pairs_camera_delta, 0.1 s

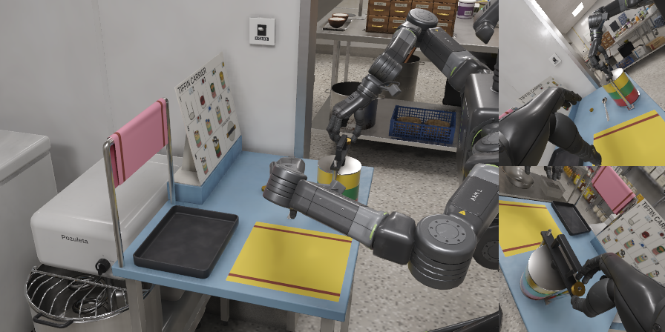R 276 -77 1535, -1 89 45, -97 10 -21, 29, tips 15 24 124, 24 69 126, 6 69 125, -10 40 66, -21 39 60. L 105 59 1242, 6 55 84, -10 84 -54, 96, tips 15 12 123, 21 -106 124, 4 -106 125, -13 -107 122, -28 -104 102. Base. Camera 1642, 0 -89 -45

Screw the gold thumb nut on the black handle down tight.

R: position x=+0 y=+0 z=+0 rotation rx=-0.2 ry=+0.2 rz=+0.1 grip=-9 thumb thumb_x=+0 thumb_y=+5 thumb_z=+0 index index_x=-1 index_y=-6 index_z=+0 middle middle_x=+0 middle_y=-5 middle_z=+0 ring ring_x=+0 ring_y=+0 ring_z=+0 little little_x=+0 little_y=+0 little_z=+0 | L: position x=+0 y=+0 z=+0 | base forward=+0 left=+0 turn_left=+0.0
